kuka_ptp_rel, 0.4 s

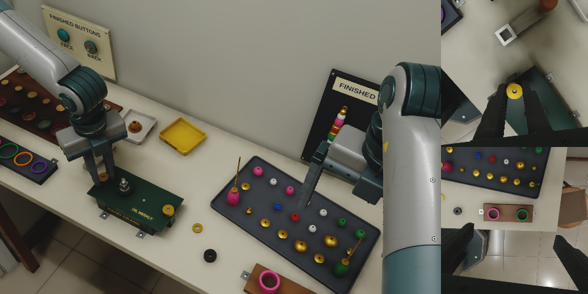R joints 143 58 -115 85 -64 113 -153, 523 -475 292, 0 0 -100, 0 -100 0, 128. L joints 126 17 -115 116 117 -65 154, 477 29 60, 0 0 -100, 93 -36 0, 23. Torso joints 559. Camera 136 -456 822, 57 32 -76, 55 -83 7

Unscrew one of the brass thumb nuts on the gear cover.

R: PTP_REL {A1 0.02, A2 0.03, A3 0.00, A4 0.05, A5 0.00, A6 0.00, A7 0.03}
L: PTP_REL {A1 -0.07, A2 0.06, A3 0.09, A4 0.04, A5 -0.07, A6 -0.06, A7 0.37}
L: GRIP(0.0)
